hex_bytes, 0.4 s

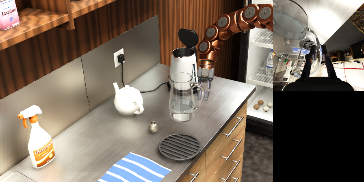R 232 865 1434, -20 82 -53, 96 6 -27, 19. Camera 991, -4 49 87, 100 8 0

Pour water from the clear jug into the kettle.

7417E06EA800800800FFF
